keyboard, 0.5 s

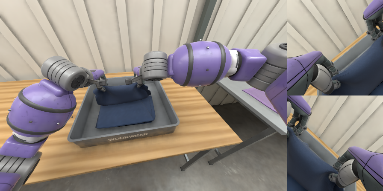R -22 292 391, -3 97 24, -33 -24 91, 0, tips 21 44 123, 22 61 126, 4 56 125, -12 52 122. L -194 293 366, -3 97 24, 3 24 -97, 3, tips 16 -39 123, 24 -57 126, 4 -58 125, -12 -53 122. Base. Head -9 43. Camera 1248, 0 68 73, 100 0 0

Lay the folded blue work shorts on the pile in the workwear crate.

R> d5 f31 s32 x1 L> d5 f30 s32 i1 x3
